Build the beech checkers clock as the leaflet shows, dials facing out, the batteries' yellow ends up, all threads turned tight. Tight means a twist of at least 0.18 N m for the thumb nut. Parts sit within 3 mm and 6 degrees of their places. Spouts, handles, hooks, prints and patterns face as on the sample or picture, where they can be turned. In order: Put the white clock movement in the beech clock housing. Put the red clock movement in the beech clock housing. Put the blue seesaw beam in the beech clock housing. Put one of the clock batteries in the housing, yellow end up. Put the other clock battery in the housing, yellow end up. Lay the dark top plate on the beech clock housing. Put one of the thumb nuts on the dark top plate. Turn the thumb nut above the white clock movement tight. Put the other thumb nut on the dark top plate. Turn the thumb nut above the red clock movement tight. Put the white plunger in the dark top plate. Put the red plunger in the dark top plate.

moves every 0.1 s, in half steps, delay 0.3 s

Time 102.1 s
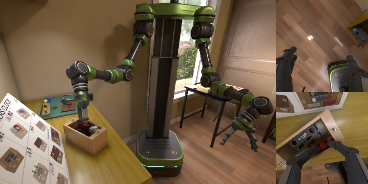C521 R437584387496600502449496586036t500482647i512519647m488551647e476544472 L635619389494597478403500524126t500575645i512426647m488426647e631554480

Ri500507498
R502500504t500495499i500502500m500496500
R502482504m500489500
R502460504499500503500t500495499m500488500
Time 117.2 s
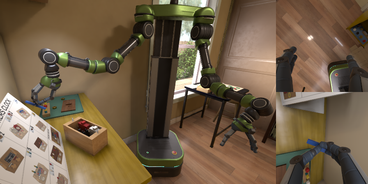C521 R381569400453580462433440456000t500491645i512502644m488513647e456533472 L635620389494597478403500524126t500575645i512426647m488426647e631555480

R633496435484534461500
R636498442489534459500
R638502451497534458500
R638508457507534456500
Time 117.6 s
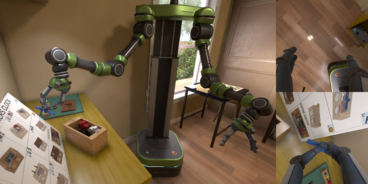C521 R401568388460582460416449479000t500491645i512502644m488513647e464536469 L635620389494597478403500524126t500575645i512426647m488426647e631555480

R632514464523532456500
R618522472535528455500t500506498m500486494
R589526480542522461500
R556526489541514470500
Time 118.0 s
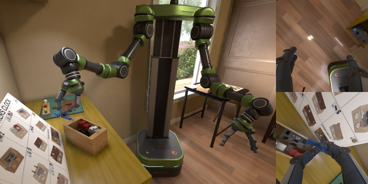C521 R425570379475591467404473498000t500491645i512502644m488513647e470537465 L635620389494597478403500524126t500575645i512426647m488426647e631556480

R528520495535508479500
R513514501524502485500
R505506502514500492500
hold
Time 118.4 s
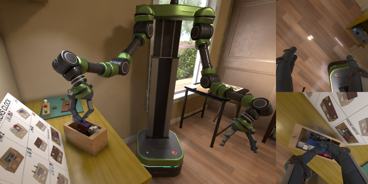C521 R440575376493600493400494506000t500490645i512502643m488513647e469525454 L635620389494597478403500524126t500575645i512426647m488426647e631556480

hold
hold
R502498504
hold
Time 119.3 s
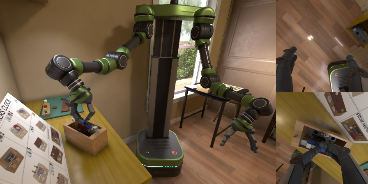C521 R441577376498600501400498506000t500490645i512502643m488513647e468519451 L635620389494597478403500524126t500575645i512426647m488426647e631556480

R503510503
R503510503
R502510504
R502510504
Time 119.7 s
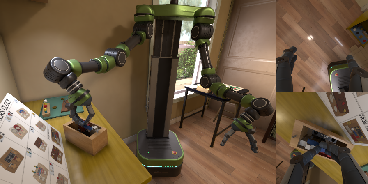C521 R441579375500600503400500502000t500490645i512502643m488513647e466514449 L635620389494597478403500524126t500575645i512426647m488426647e631556480

R502512506
R502512504
R502510504
R502510504
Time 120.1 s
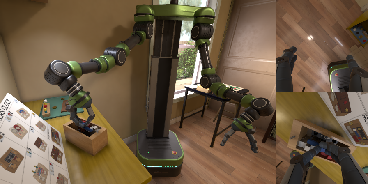C521 R441581375500600503400500502000t500490645i512502643m488513647e466514448 L635620389494597478403500524126t500575645i512426647m488426647e631556480

R502510506
R504510505
R503510503
hold
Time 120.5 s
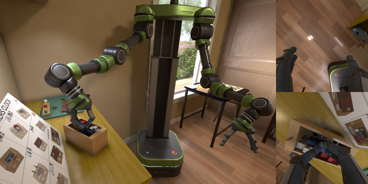C521 R441584375500600503400500502000t500490645i512502643m488513647e466512448 L635620389494597478403500524126t500575645i512426647m488426647e631556480

hold
R502500506
hold
hold
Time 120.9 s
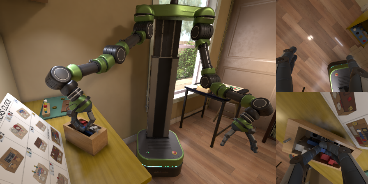C521 R441586375500600503400500502000t500490645i512502643m488513646e465511447 L635620389494597478403500524126t500575645i512426647m488426647e631556480

R502498504
hold
hold
hold
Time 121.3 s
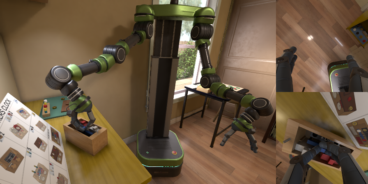C521 R441586375500600503400500502000t500490645i512501643m488513646e465511447 L635620389494597478403500524126t500575645i512426647m488426647e631556480

hold
hold
Rt500495500m500503499
Rt500496499
Rt500496499
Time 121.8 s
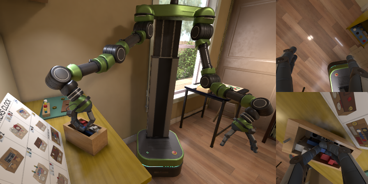C521 R441586375500600503400500502000t500490645i512501643m488513646e465510447 L635620389494597478403500524126t500575645i512426647m488426647e631556480

Rt500497499m500504500
Rt500499500m500505501
Rt500501501
hold
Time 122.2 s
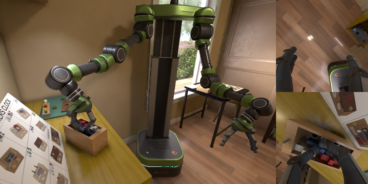C521 R441586375500600503400500502006t500485644i512501643m488516646e465510447 L635620389494597478403500524126t500575645i512426647m488426647e631556480

hold
hold
hold
hold
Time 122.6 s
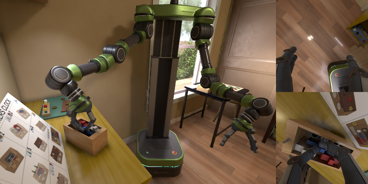C521 R441586375500600503400500502007t500486645i512501643m488519646e465510447 L635620389494597478403500524126t500575645i512426647m488426647e631556480

hold
R506494508
hold
hold
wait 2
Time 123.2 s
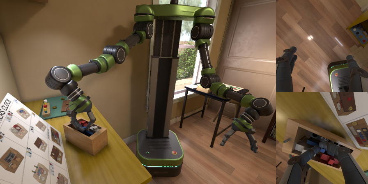C521 R441585376500600503400500502007t500486645i512501643m488519646e466513448 L635620389494597478403500524126t500575645i512426647m488426647e631556480

R502474504t500495500i500517503m500498500
R500452504498502501500t500492500i500520503m500502500
R497440508491508504500m500502500
R493440514483518507500i500509501
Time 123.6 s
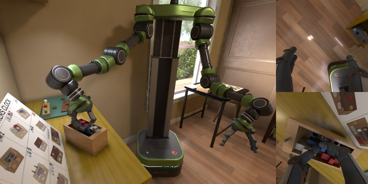C521 R441585376500600503400500502009t500485645i512504644m488519646e466514448 L635620389494597478403500524126t500575645i512426647m488426647e631556480

R473440529474534511500t500498500
R451440544471550512500
R427446563470562511500
R413454571472568505500
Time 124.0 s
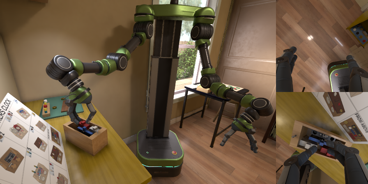C521 R439574377496600495401497512026t500478645i512520646m488521646e468526456 L635620389494597478403500524126t500575645i512426647m488426647e631556480

R399464580475572502500
R391472581478574500500
R386480585484574498500
R382486587485572495500
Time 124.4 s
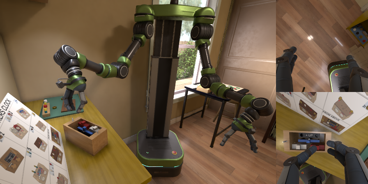C521 R424566388486597481413498550026t500478645i512521646m488521646e468540471 L635620389494597478403500524126t500575645i512426647m488426647e631556480

R382494587489572494500
R382498585490572491500
R382504585492572490500
R382510585493572490500
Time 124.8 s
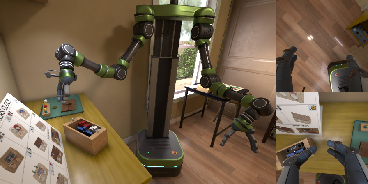C521 R403563402480596480443506582026t500478645i512521646m488521646e464544481 L635620389494597478403500524126t500575645i512426647m488426647e631555480

R385516583496572486500
R389524582499572483500
R395534575502570480500
R404540566506566478500
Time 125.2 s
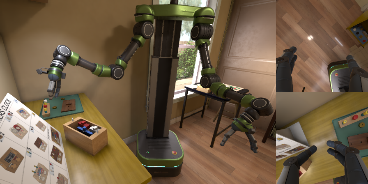C521 R380566419480597486490512599026t500478645i512521646m488521646e458544488 L635620389494597478403500524126t500575645i512426647m488426647e631555480

R426546551510556476500
R448546537512546477500
R472542521512532482500
R487532510509520485500
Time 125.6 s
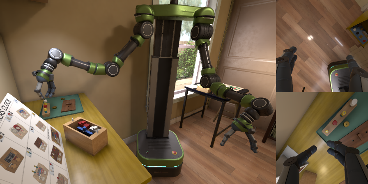C521 R365572429489599494526508596026t500478645i512521646m488521646e449538489 L635620389494597478403500524126t500575645i512426647m488426647e631555480

R495518504505510491500
R502506504503504497500
hold
hold
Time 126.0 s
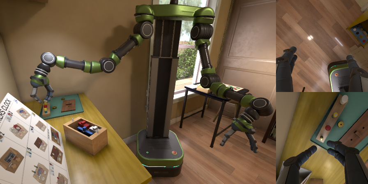C521 R361579431500600501541499591026t500478645i512521646m488521646e444532488 L635620389494597478403500524126t500575645i512426647m488426647e632555480

hold
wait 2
R500498500
R501498497
hold
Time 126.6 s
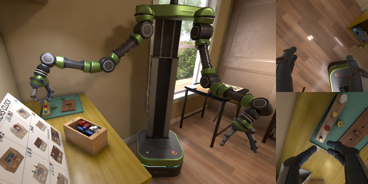C521 R361579432500600502541498591026t500478645i512521646m488521646e445532487 L635620389494597478403500524126t500575645i512426647m488426647e631555480

hold
hold
R501514502
R501530502
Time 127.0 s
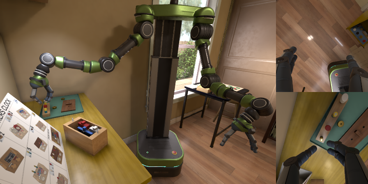C521 R361580431500600502541498591026t500478645i512521646m488521646e444532487 L635620389494597478403500524126t500575645i512426647m488426647e631555480

R501548502
R500552500
R503548501
R503536501500500500500
R503520501
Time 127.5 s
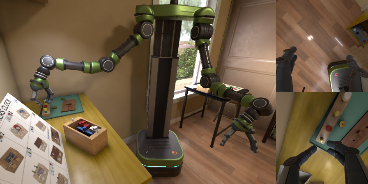C521 R361585431500600502541498591026t500478645i512521646m488521646e444532487 L635620389494597478403500524126t500575645i512426647m488426647e631555480

hold
hold
hold
Rt500504500i500497500m500496500
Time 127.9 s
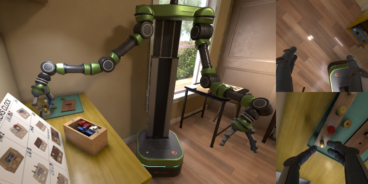C521 R361592431500600502541498591026t500478645i512521646m488521646e444531487 L635620389494597478403500524126t500575645i512426647m488426647e631555480

Rt500505500i500496500m500495500
Rt500505500i500496500
Rt500505500i500496500m500495500
Rt500505500i500496500m500495500
Rt500505500i500496500m500495500
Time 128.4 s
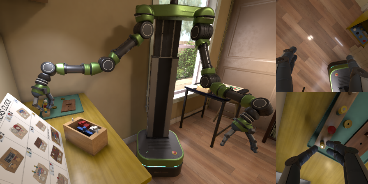C521 R361592431500600502541498591017t500483645i512517646m488517646e444531487 L635620389494597478403500524126t500575645i512426647m488426647e631555480

Rt500505500i500496500m500495500
Rt500505500i500496500m500495500
Rt500500499i500501500m500495500
Rt500499500m500495500
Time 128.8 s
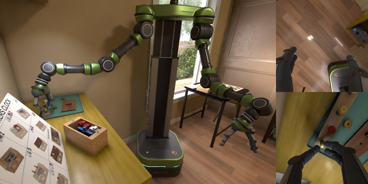C521 R361592431500600502541498591008t500488646i512514647m488511647e444531487 L635620389494597478403500524126t500575645i512426647m488426647e631555480

Rm500495500
Rt500505499i500496499m500499499
Rt500508497i500493498m500498498
Rt500510496i500492497m500497497
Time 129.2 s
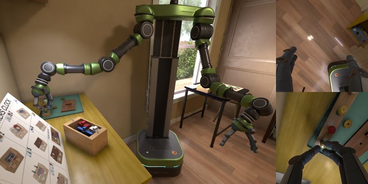C521 R361592431500600502541498591006t500487646i512515647m488506647e444531487 L635620389494597478403500524126t500575645i512426647m488426647e631555480

Ri500492497
Rt500507497i500491497m500498499
Rt500506498
hold
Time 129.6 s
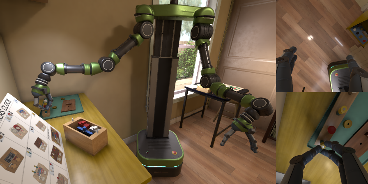C521 R361592431500600502541498591000t500491644i512514647m488503644e444531487 L635620389494597478403500524126t500575645i512426647m488426647e631555480

hold
R503474503
R503452503
R508436499495492509500
R520432491490484517500
R547428473485472526500
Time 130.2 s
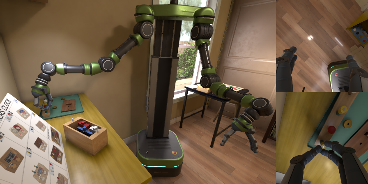C521 R361589431500600502541498591000t500491645i512514647m488503644e444532487 L635620389494597478403500524126t500575645i512426647m488426647e631555480

R576424453482462529500
R598430435486458528500
R608440426488458523500
R614450421492460516500
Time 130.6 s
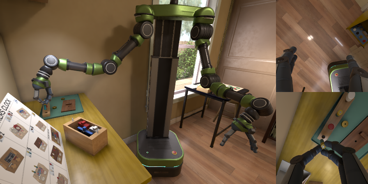C521 R365578428489599495531508595000t500492645i512514647m488503644e452541489 L635620389494597478403500524126t500575645i512426647m488426647e632555480

R614460421494462511500
R615466419497464508500
R615470417498464505500
R617474418499464503500
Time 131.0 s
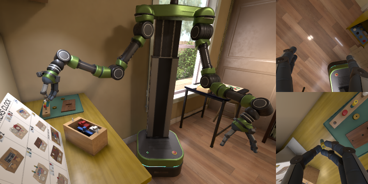C521 R383568414478596484504517598000t500492645i512514647m488503644e463547488 L635620389494597478403500524126t500575645i512426647m488426647e631555480

R617478416501464502500
R617484416504464500500t500505498i500489496
R618488415506464498500
R618494415509464496500
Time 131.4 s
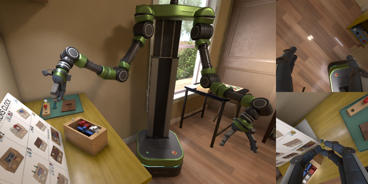C521 R404563399479595478482518597000t500492645i512514647m488503644e470548483 L635620389494597478403500524126t500575645i512426647m488426647e631555480

R617500416511462495500
R615508417517460493500
R608520422522460491500
R589530434527462491500
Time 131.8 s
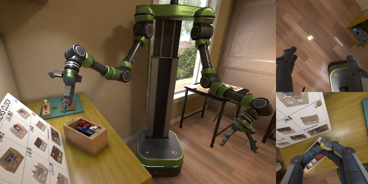C521 R427562382485597479459513590000t500491645i512514647m488503644e474545474 L635620389494597478403500524126t500575645i512426647m488426647e631555480

R568538450528468490500
R541536470524476490500
R520528485520484491500
R507516497
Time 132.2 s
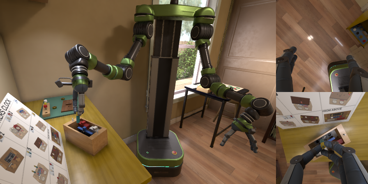C521 R442566371493599490441504581000t500491645i512514647m488503644e476537461 L635620389494597478403500524126t500575645i512426647m488426647e631556480

hold
hold
hold
hold
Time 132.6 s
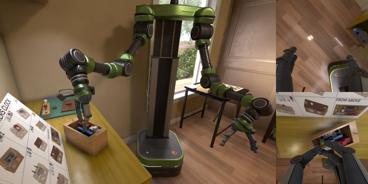C521 R446571368498600501434498575000t500491645i512514647m488503644e475531456 L635620389494597478403500524126t500575645i512426647m488426647e631556480

R501502502502498504500
R503506501501498508500
R504508500502500510500
R504508500502500510500
R504508500503500507500
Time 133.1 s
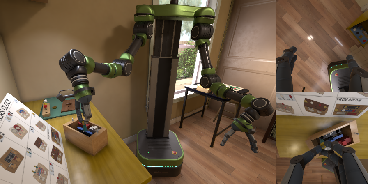C521 R446572368497600501434497575000t500491645i512514647m488503644e475531456 L635620389494597478403500524126t500575645i512426647m488426647e631556480

R503510501
R501510502
R501510502
R501510502
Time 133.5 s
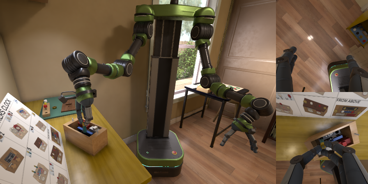C521 R447573367492600503434492575000t500491645i512514647m488503644e477532456 L635620389494597478403500524126t500575645i512426647m488426647e631556480

R501510502
R501510502
R501510502
R501512502
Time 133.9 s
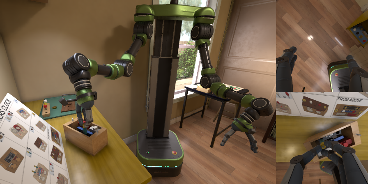C521 R446576367491600503434492575000t500491645i512514647m488503644e477532456 L635620389494597478403500524126t500575645i512426647m488426647e631556480

R502512504
R502510504
R501510502
R501510502
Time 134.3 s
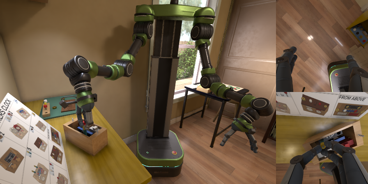C521 R446578367491600503434492575000t500491645i512514647m488503644e477532456 L635620389494597478403500524126t500575645i512426647m488426647e631556480

R501510502
R501510502
R501510502
R501510502
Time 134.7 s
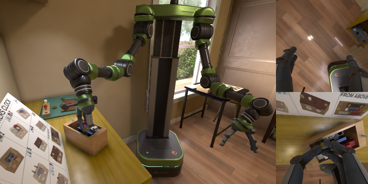C521 R446581367491600503434492575000t500491645i512514647m488503644e477533457 L635620389494597478403500524126t500575645i512426647m488426647e631556480

R501510502
R501510502
R502510504
R502510504
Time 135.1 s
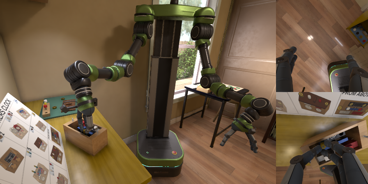C521 R446583367491600503434492575000t500491645i512514647m488503644e477533457 L635620389494597478403500524126t500575645i512426647m488426647e631556480

R502510504
R501510502
R501510502
R501506502
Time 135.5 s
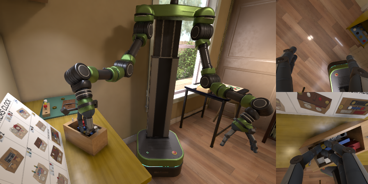C521 R446585367491600503434492575000t500491645i512514647m488503644e477533457 L635620389494597478403500524126t500575645i512426647m488426647e631556480

hold
hold
hold
hold
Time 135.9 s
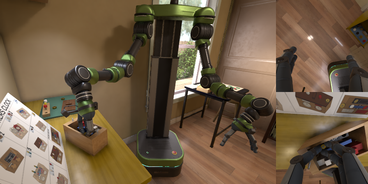C521 R446586367491600503434492575000t500491645i512514647m488503644e477533457 L635620389494597478403500524126t500575645i512426647m488426647e631556480

hold
R499500503t500504498i500488495
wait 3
R502500504t500497500i500503499
Rt500496500
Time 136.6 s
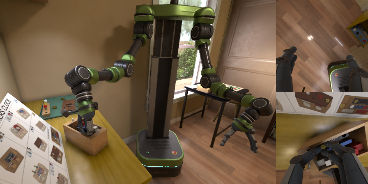C521 R446587367491600503434492575000t500491645i512513646m488503644e477533457 L635620389494597478403500524126t500575645i512426647m488426647e631556480

Rt500495500
R501498502t500497500i500504500
Rt500500501i500505501
Rt500503501i500504501
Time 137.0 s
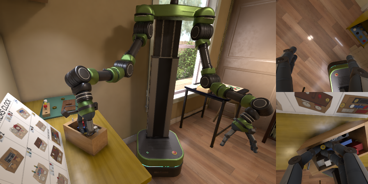C521 R446587367491600503434492575006t500487645i512516645m488503644e477533457 L635620389494597478403500524126t500575645i512426647m488426647e631556480

Ri500502501
Rt500504500
Rt500501500
Rt500499499
